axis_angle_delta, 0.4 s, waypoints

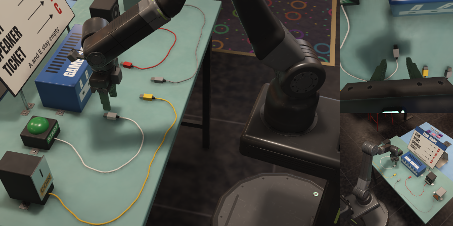R 541 197 75, 0 0 -100, 19 -98 0, 47. Base. Camera -41 977 966, 32 -63 -71, -91 -40 -5

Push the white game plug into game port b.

position: 0.1 0.0 -5.5; rotation: 0.07 -1.00 -0.02 0.2
